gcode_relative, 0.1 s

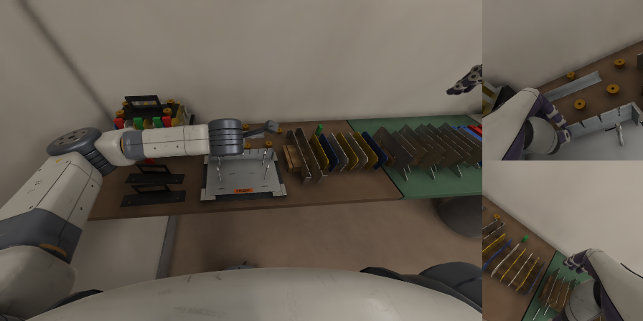R 377 -499 299, 0 0 -100, 100 0 0, 96, tips 15 -12 123, 21 106 124, 4 106 125, -13 107 122, -28 104 102. L 491 -27 68, 10 -19 -98, -99 -14 -7, 0, tips 15 -41 124, 16 -53 125, 6 -45 63, -10 -43 56, -22 -42 51. Base. Head -4 52. Camera 125 -5 477, 62 -4 -78, -7 -100 0

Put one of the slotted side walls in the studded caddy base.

T2 G91 G1 X-1.2 Y0.0 Z-0.1
